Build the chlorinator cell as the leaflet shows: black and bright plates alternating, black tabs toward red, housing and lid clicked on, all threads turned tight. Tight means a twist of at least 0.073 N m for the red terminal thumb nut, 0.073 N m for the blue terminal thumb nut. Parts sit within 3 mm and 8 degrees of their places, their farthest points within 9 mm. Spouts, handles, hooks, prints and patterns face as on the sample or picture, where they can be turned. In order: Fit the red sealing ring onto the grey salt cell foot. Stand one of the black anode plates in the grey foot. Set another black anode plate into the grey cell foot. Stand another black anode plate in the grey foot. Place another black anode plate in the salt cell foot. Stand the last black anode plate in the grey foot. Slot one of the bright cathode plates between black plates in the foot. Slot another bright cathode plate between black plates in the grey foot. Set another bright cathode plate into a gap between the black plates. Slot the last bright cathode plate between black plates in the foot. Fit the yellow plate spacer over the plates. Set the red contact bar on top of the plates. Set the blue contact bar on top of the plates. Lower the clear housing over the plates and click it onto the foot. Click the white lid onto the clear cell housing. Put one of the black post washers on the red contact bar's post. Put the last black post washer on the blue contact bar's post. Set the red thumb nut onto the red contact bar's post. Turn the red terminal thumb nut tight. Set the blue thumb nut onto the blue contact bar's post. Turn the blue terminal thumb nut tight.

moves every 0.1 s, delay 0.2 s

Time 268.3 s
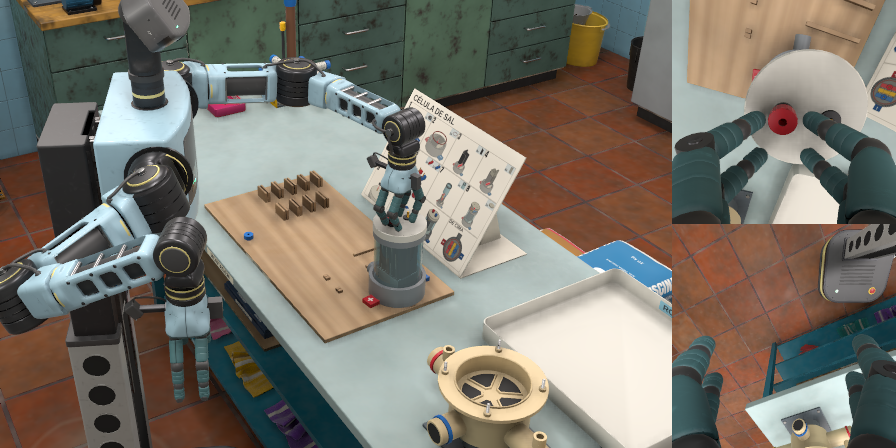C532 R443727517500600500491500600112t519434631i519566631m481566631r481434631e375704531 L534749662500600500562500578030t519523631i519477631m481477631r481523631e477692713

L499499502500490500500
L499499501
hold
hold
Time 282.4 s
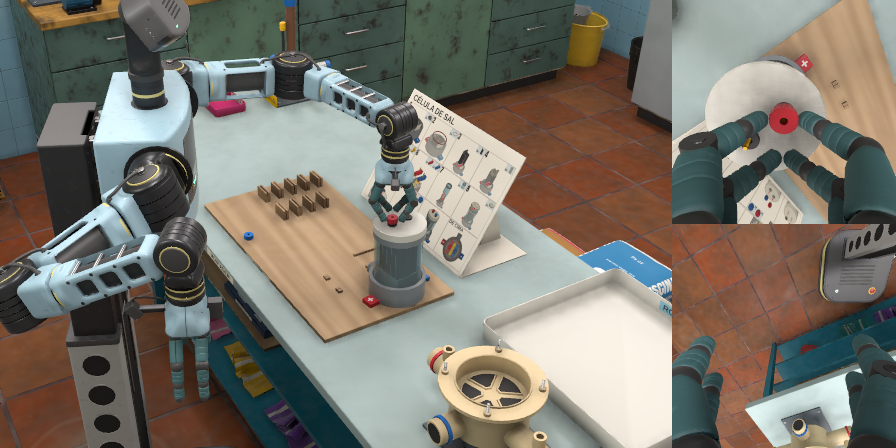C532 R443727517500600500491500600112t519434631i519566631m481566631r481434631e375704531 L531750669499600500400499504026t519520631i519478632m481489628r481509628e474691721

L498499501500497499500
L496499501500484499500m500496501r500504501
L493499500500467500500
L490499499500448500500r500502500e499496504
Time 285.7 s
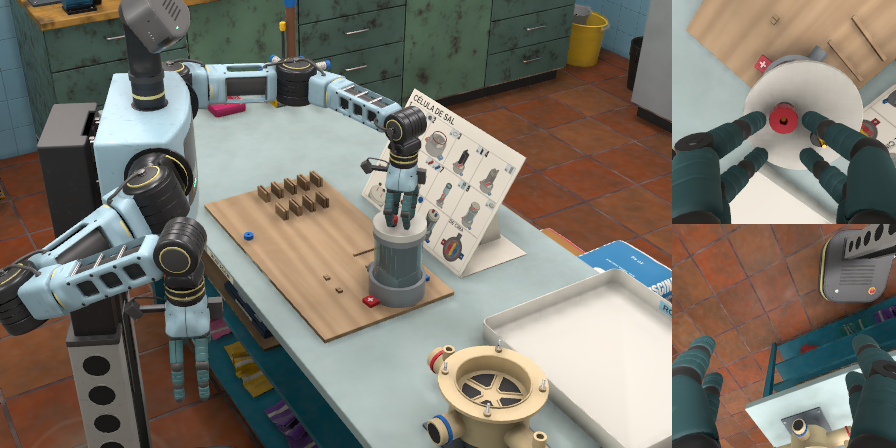C532 R443727517500600500491500600112t519434631i519566631m481566631r481434631e375704531 L535749663500600500528500596026t519521631i519479631m481479631r481521631e477692713

Lt500499500i500499499m500505500r500497500
Lt500495498i500509497m500505498r500494498
Lt500489495i500522491m500515493r500485493
Lt500482492i500531486m500523488r500477488
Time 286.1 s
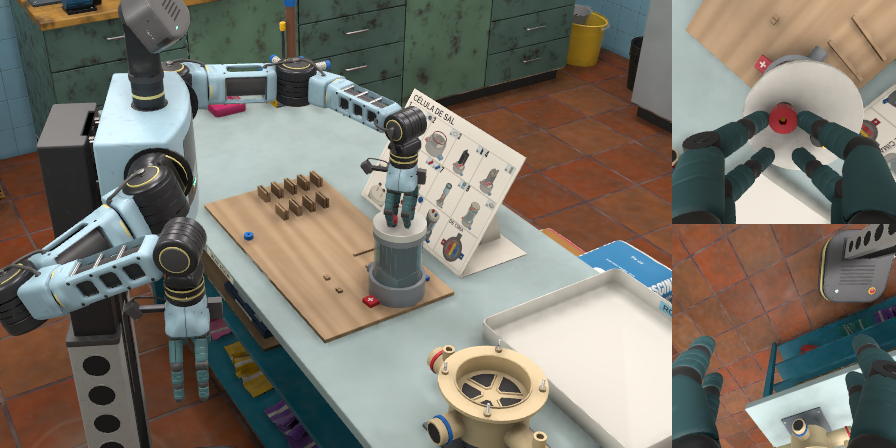C532 R443727517500600500491500600112t519434631i519566631m481566631r481434631e375704531 L535750663500600500528500596021t519518632i519480632m481485631r481515631e477692713

Lt500481491i500532484m500522488r500478488
Lm500516491r500484491
hold
L499499501500502500500
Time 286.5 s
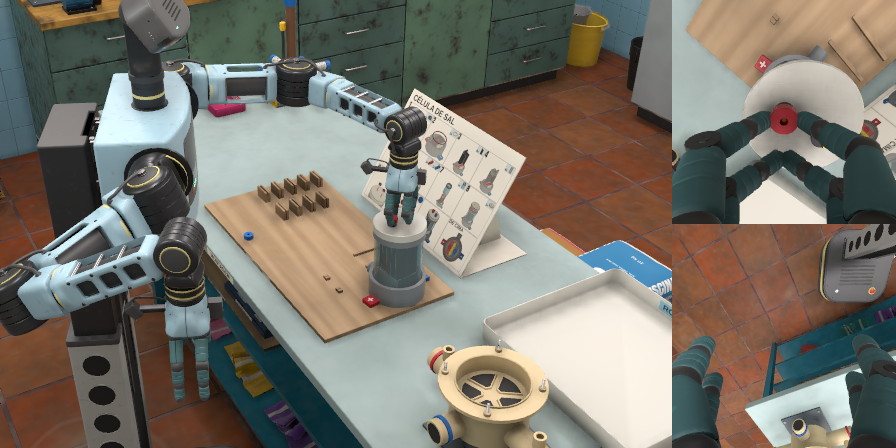C532 R443727517500600500491500600112t519434631i519566631m481566631r481434631e375704531 L535750663500600500528500596017t519517631i519483631m481494627r481505627e477692713

L499499499500511500500
L498499497500522500500
L497499496500530499500
L496499496500534499500
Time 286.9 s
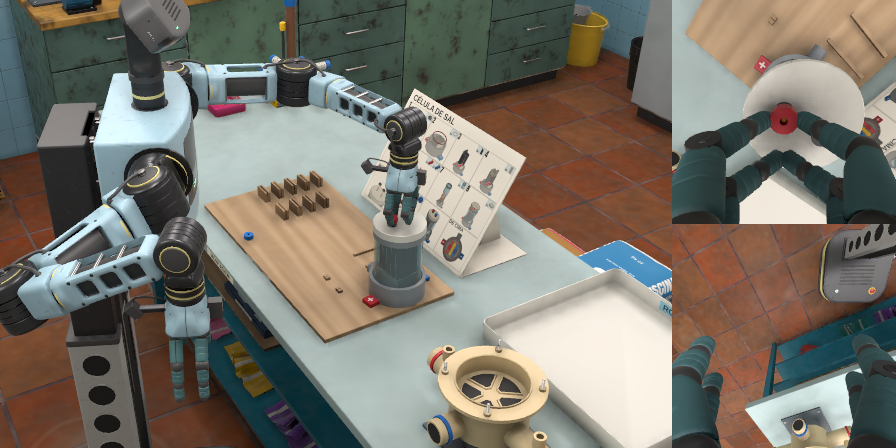C532 R443727517500600500491500600112t519434631i519566631m481566631r481434631e375704531 L535750663500600500534500594017t519517630i519483631m481494627r481505627e477692713

L495499497500535500500
L495499497500535500500
L494499497500535500500
L494500497500535500500
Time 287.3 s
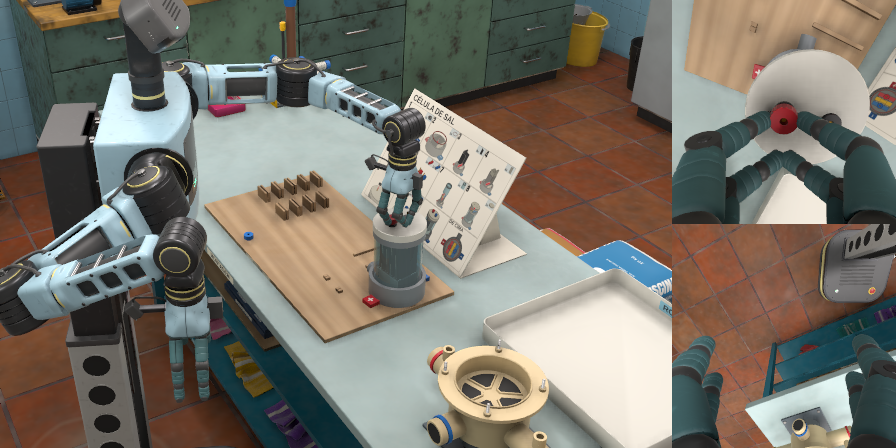C532 R443727517500600500491500600112t519434631i519566631m481566631r481434631e375704531 L534750661500600500565500576017t519517630i519483631m481494627r481505627e477692713

L494500498500535500500
L494499498500536500500
L493499499500536500500
L493499499500536500500
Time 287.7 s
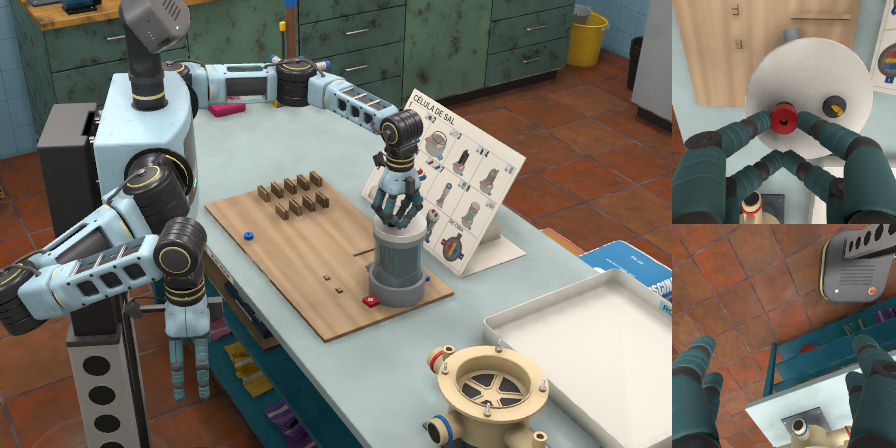C532 R443727517500600500491500600112t519434631i519566631m481566631r481434631e375704531 L532750660500600500589500546017t519517630i519483631m481494627r481505627e477692713

L493499500500535500500
L493499501500535500500
L493499501500535500500
L493500502500536500500
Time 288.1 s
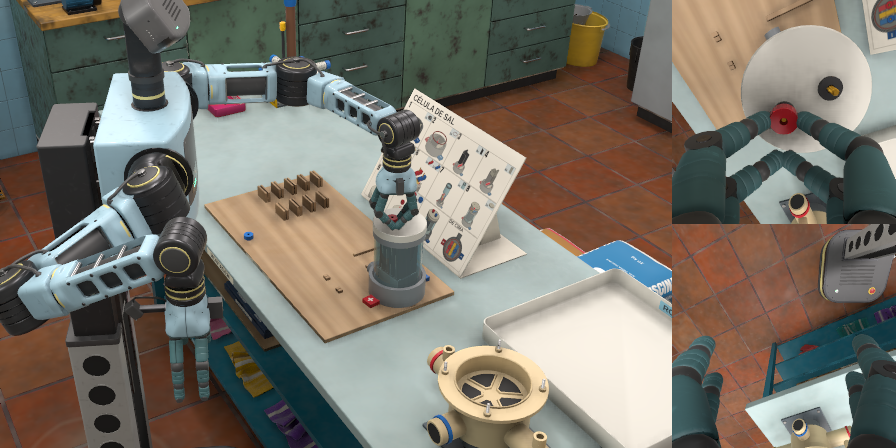C532 R443727517500600500491500600112t519434631i519566631m481566631r481434631e375704531 L531750659500600500600500509017t519517630i519483631m481494627r481505627e477692714

L493500502500536500500
L493499503499536500500
L494499503499535500500
L494499504499535500500
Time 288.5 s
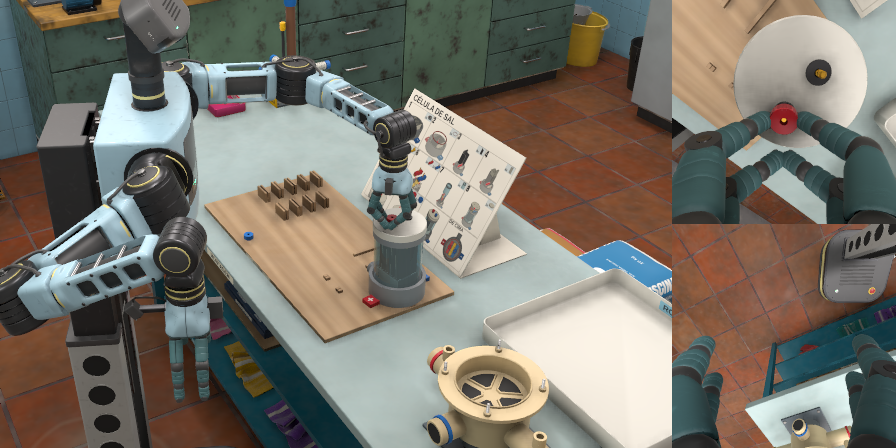C532 R443727517500600500491500600112t519434631i519566631m481566631r481434631e375704531 L529750660500600500596500470017t519517630i519483631m481494627r481505627e476692715

L494499504500536500500
L494499505500536500500
L495499505500536500500
L495499505500535500500
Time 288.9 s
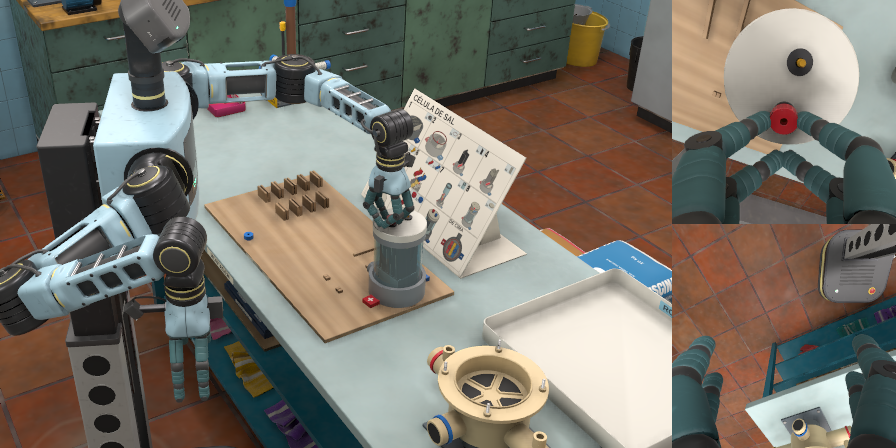C532 R443727517500600500491500600112t519434631i519566631m481566631r481434631e375704531 L527750661499600500577500436017t519517630i519483631m481494627r481505627e476692717

L496499506500535500500
L496500506500535499500
L497499506500536500500
L497499506499536500500
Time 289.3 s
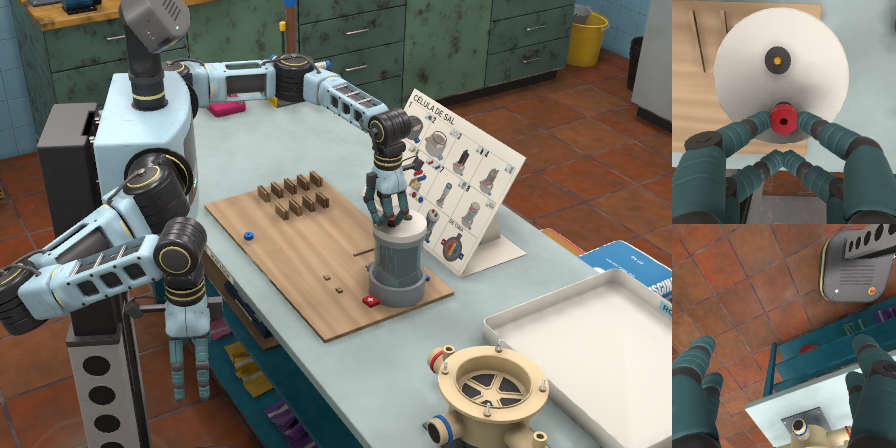C532 R443727517500600500491500600112t519434631i519566631m481566631r481434631e375704531 L526750662499600500548500412017t519517630i519483631m481494627r481505627e475692719

L498499507499536500500
L498499507499536500500
L498499507500535500500
L499499506500535500500
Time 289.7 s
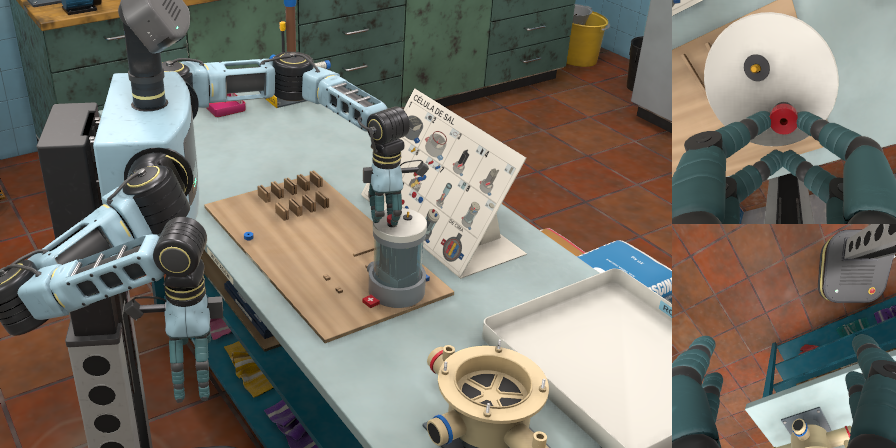C532 R443727517500600500491500600112t519434631i519566631m481566631r481434631e375704531 L526750664499600500510500401017t519517630i519483631m481494627r481505627e474692720

L500499506500535500500
L500499506500536500500
L501499506500536500500
L501499506500536500500
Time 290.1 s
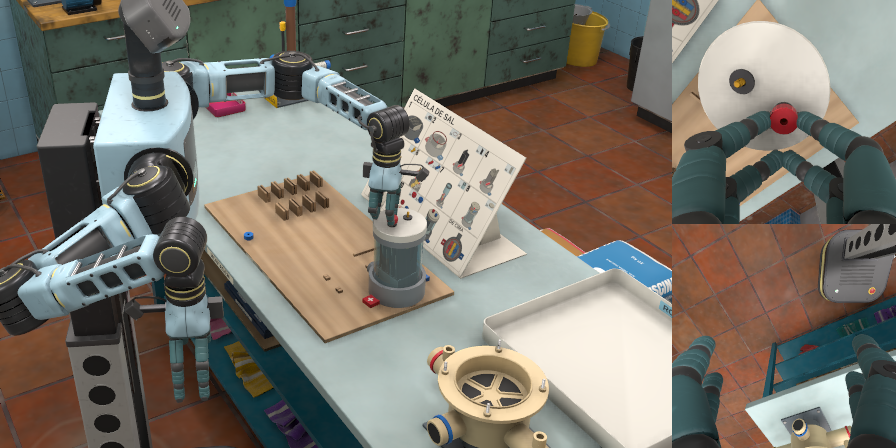C532 R443727517500600500491500600112t519434631i519566631m481566631r481434631e375704531 L526750666499600500472500404017t519517630i519483631m481494627r481505627e474691722

L502499506499536500500
L502499506499535500500
L503499505499535500500e500497500
L503499505500535499500e501496499
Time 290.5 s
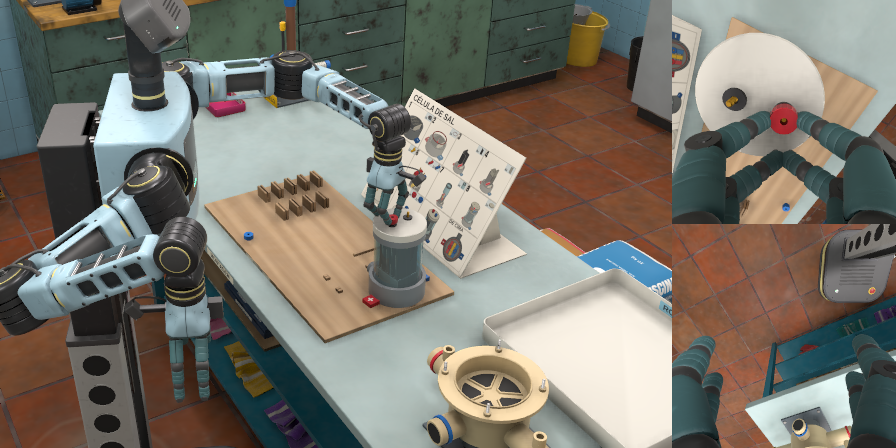C532 R443727517500600500491500600112t519434631i519566631m481566631r481434631e375704531 L527750667499600500438500422017t519517630i519483631m481494627r481505627e474691722

L504499504500536499500
L504499504500536499500
L504499503500536500500
L504499503500536500500
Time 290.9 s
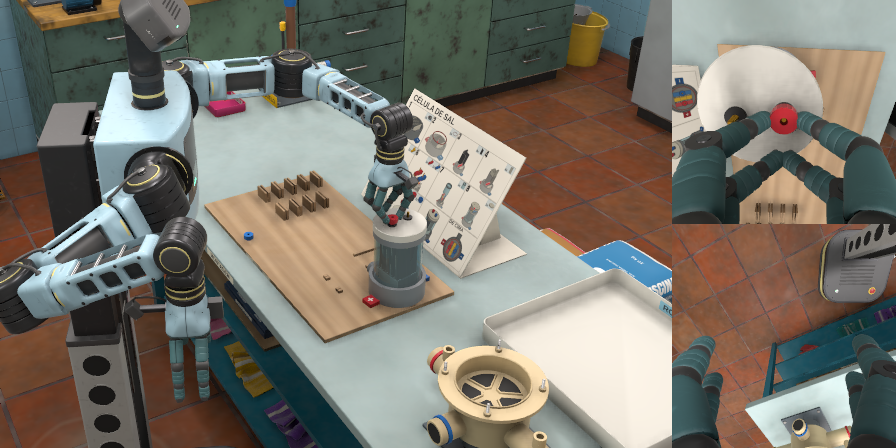C532 R443727517500600500491500600112t519434631i519566631m481566631r481434631e375704531 L528750668500600500413500451017t519517630i519483631m481494627r481505627e474691722

L504499502500536500500
L504499501500534500500
L503499501500525500500
L501499501
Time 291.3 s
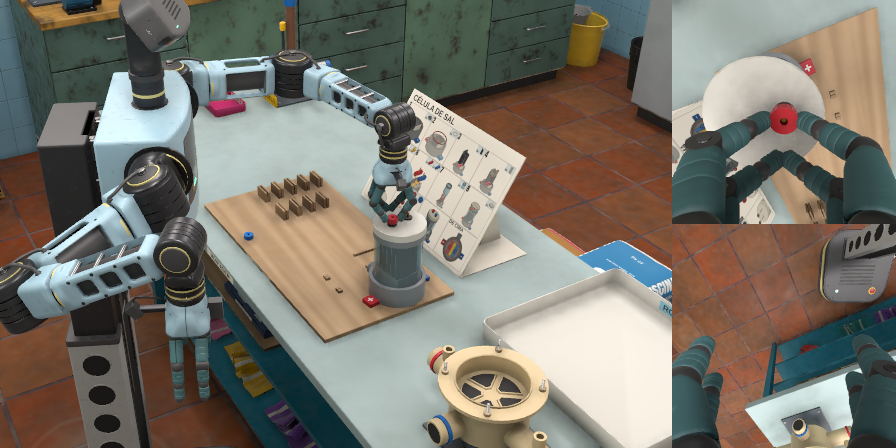C532 R443727517500600500491500600112t519434631i519566631m481566631r481434631e375704531 L530750669500600501401500483017t519517630i519483631m481494627r481505627e474690722

hold
hold
hold
hold
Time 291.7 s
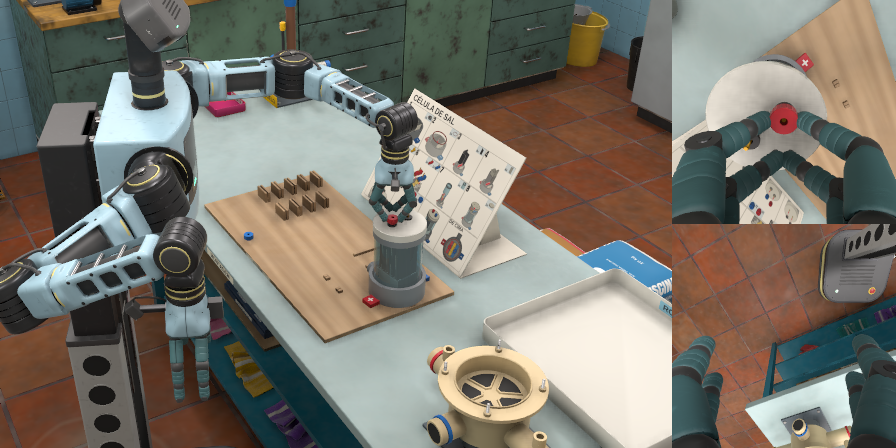C532 R443727517500600500491500600112t519434631i519566631m481566631r481434631e375704531 L531750669500600501400500505017t519517630i519483631m481494627r481505627e474690721

Lt500486495i501525489m500512494r500488494
Lt500495498i500509497m500504498r500496498
Lt500501500i500499500m500499500r500501500
Lt500503500i500497500m500497500r500503500
Lt500505500i500495500m500495500r500505500
Lt500506500i500495499m500490502r500512502
Lm500488503r500513503
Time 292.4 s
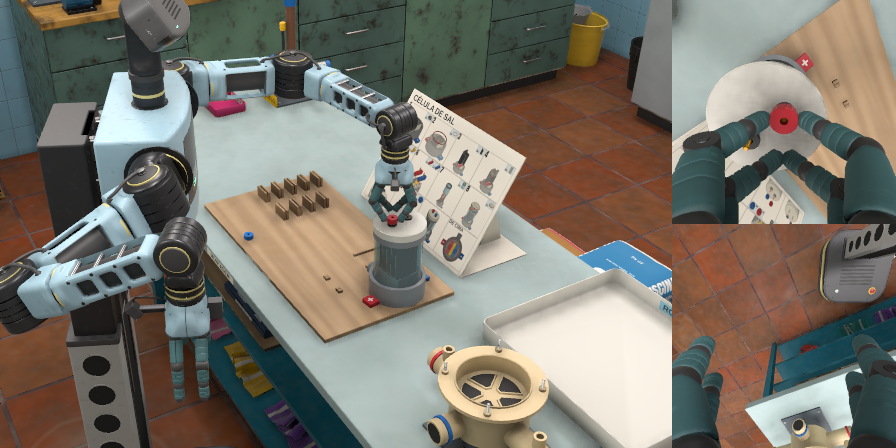C532 R443727517500600500491500600112t519434631i519566631m481566631r481434631e375704531 L531750669500600501400500505022t519519631i519481632m481492627r481507627e474690721

Lt500501500i500498499m500490503r500511503
L498500501499497500500m500493502r500507502
L496500501499484500500m500496501r500505501
L493500500500467500500m500497501
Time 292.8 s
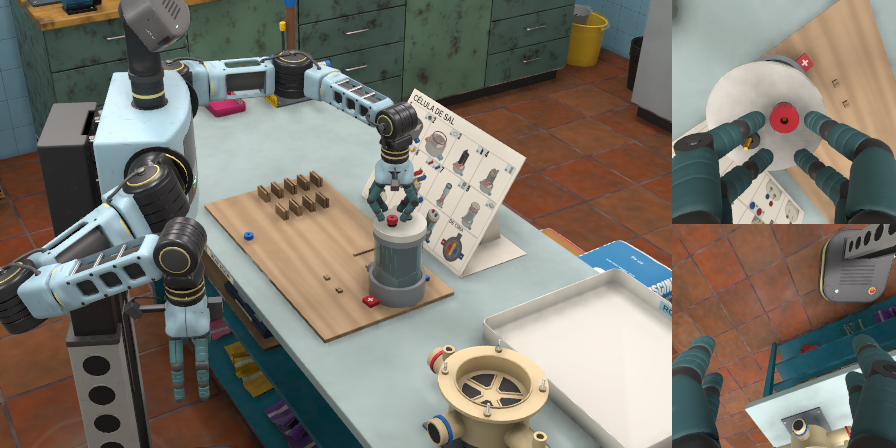C532 R443727517500600500491500600112t519434631i519566631m481566631r481434631e375704531 L531750669500600501400500505032t519524631i519476631m481481630r481518630e474690721

L491499499500448500500
L489499497500434500500
L488499495500426500500
L489499493500422500500
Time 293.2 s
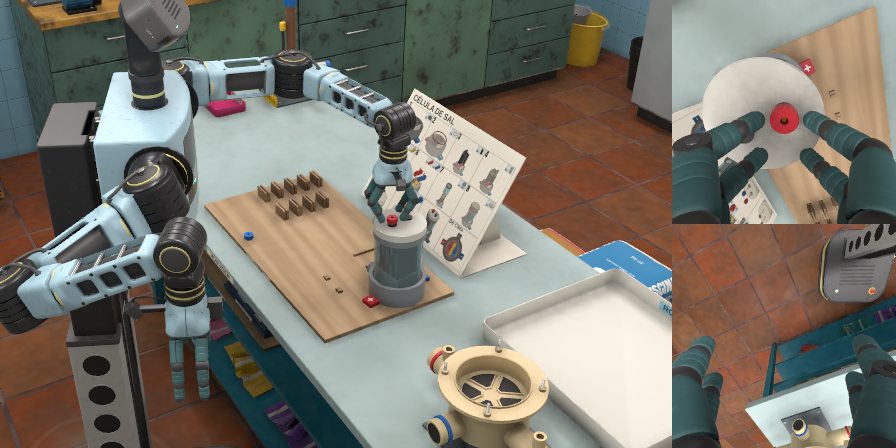C532 R443727517500600500491500600112t519434631i519566631m481566631r481434631e375704531 L529750669500600500403500477031t519524631i519476631m481477631r481523631e474691722

L491499491500421500500
L494499489500421500500
L496500488500421500500
L499500488500420500500
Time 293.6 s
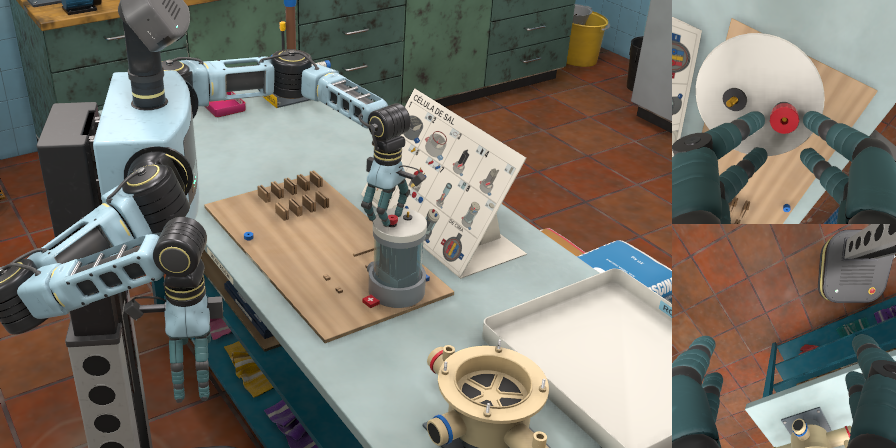C532 R443727517500600500491500600112t519434631i519566631m481566631r481434631e375704531 L526750667500600500450500413031t519524631i519476631m481477631r481523631e474691722

L502500489500420500500
L504499490500420500500
L506499491500421500500
L508499493500421500500e505497486
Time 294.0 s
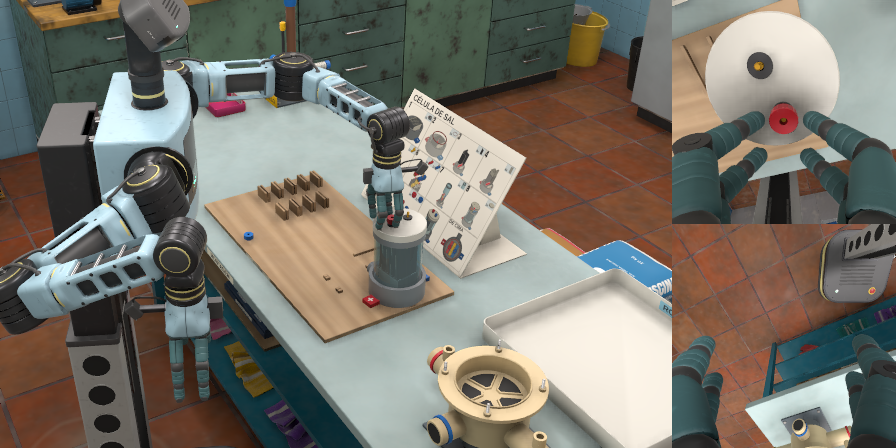C532 R443727517500600500491500600112t519434631i519566631m481566631r481434631e375704531 L526750663500600500533500406031t519523631i519476631m481477631r481523631e475692720

L510500495501421500500
L511499498501420500500
L511499500500420499500
L511499503500420499500
